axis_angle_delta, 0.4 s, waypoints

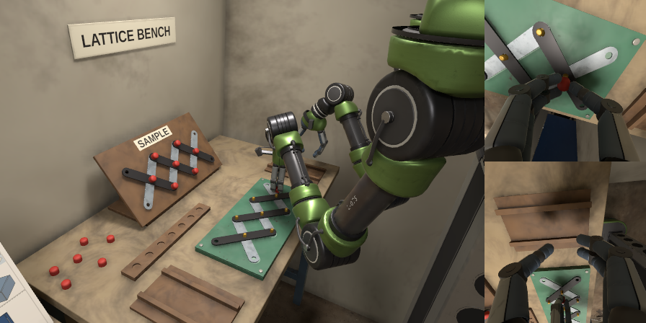R 374 -376 95, -1 0 -100, -100 -1 1, 35, tips 0 -26 145, 12 25 146, -12 26 147. L 402 -151 51, -3 8 -100, 20 -98 -8, 9, tips 0 13 144, 12 -14 146, -12 -12 146. Base. Camera 119 702 613, 39 -79 -47, -88 -46 5

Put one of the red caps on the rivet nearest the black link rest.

right position: 0.0 0.0 0.0; gripper: 3.5; thumb: 0.0 0.0 0.0; index: 0.0 -0.1 0.0; middle: 0.0 0.0 0.0
left position: 0.1 0.0 -0.9; gripper: 0.0; thumb: 0.0 -2.8 -1.7; index: 0.0 2.6 -1.4; middle: 0.0 2.3 -1.2
base: 0.0 0.0 0.0
